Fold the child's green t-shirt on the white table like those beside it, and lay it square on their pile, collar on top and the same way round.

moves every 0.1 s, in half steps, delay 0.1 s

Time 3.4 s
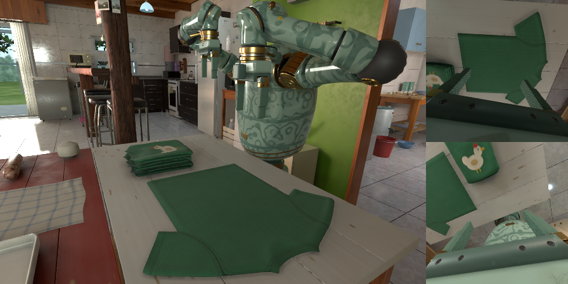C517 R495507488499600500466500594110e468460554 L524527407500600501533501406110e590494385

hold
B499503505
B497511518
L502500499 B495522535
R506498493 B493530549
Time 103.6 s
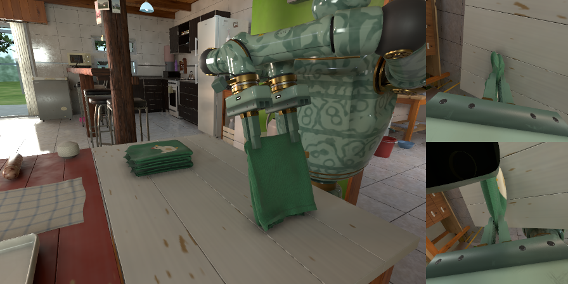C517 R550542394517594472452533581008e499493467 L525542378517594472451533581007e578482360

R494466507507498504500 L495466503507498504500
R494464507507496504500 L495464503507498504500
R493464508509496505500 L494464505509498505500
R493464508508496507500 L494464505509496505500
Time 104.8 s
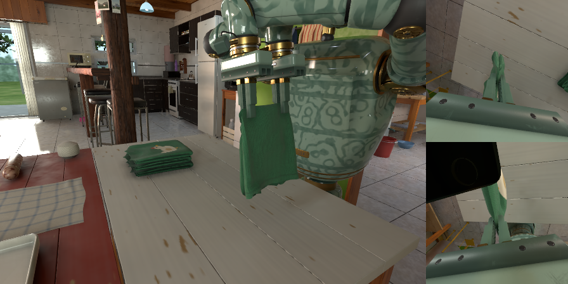C517 R543524399511599489436515575008e502478468 L520524380509599488435515575007e582473360

R473484519505474506500 L492484500505474506500
R471484520505472506500 L492484500505472504500
R469486520505470506500 L494486500505470506500
R467488519505468506500 L494486500505468506500
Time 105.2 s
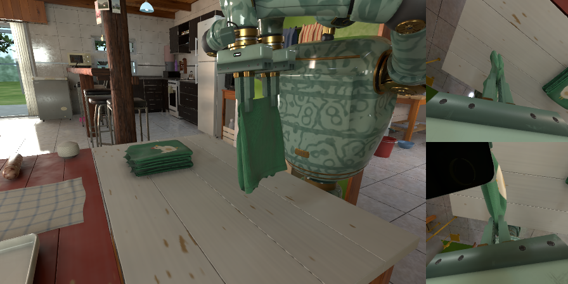C517 R536521403508599494421511561008e500477470 L518521380508600494421510561007e582471360

R468488517504466507500e491510510 L496486501505466506500
R468488517504468507500 L496488501503468505500
R466490517504470507500 L496490501502468507500
R466490515502468507500 L495490503502468507500
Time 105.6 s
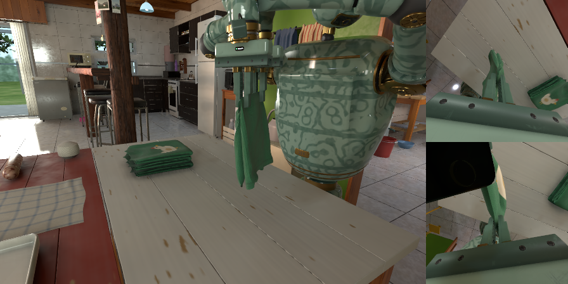C517 R529519407505600498409505540008e499478472 L517519380504600498408505539007e584469360

R469492514502470507500 L497490503502472507500
R469494512502472507500 L497492503502472507500
R470494510502474507500 L496494505502472507500
R470494510502474507500 L496494505500474506500e508486502
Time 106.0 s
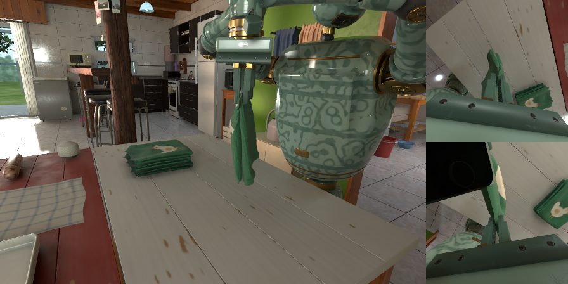C517 R521517409500600500402500519008e497478475 L516517380499600500402499518007e585467360

R467496511502472507500 L496494507500472506500
R466496510500470508500 L495494509500470506500
R464494508500470508500 L495496509500470508500
R464496508500470508500 L495496509500470508500
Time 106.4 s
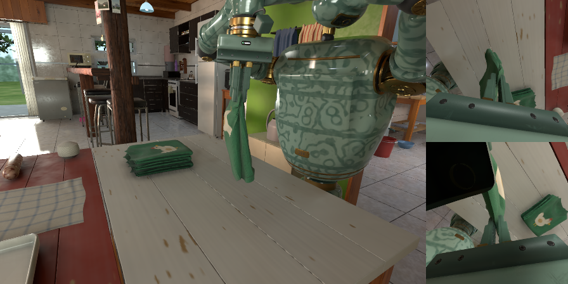C517 R514516411495600500400495497008e495480477 L515516382494600499400494496007e587464361

R465496506500470508500 L497494510500470508500
R465496506497470510500 L495494511500470508500
R465496504497470510500 L495496511500470508500
R467496505498470508500e492512512 L496496513498470508500e502478515
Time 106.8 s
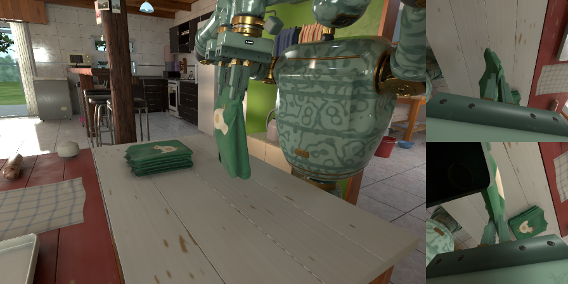C517 R507516412489599498403489477008e493483479 L514515383489599497404488476007e588462361

R468496503498472506500e492512512 L497496511498472508500e501476517
R472496502498474506500e493512510 L497496511498474506500
R475498501496476507500e492508512 L495496511498478506500
R477498501496480505500e493504515 L495496511496480505500
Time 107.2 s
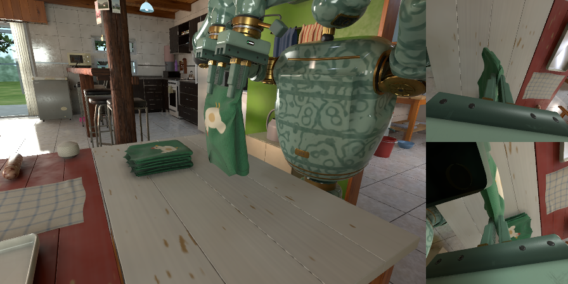C517 R499515412485599493412484455008e491486482 L512515386484598493412483455007e588457364

R481496501496484505500e496510507 L497496510497482503500
R485496500499486504500 L500498508499486504500
R489500501499490502500 L499500504499490502500
R494500500499494502500 L499498502499494502500
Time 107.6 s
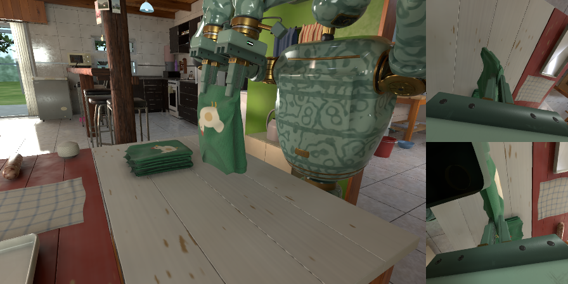C517 R495515412484598489418481446008e490488484 L511515388482598489419479445007e588455367

R498498501499496502500
R502498501 L501496502500498500500
hold
hold
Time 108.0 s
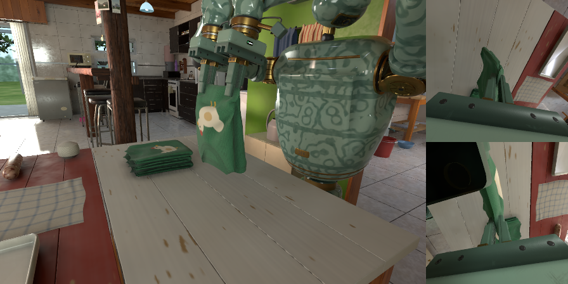C517 R494515412483598489420480444008e490489484 L511514388483598488420479443007e587454368

hold
hold
hold
hold
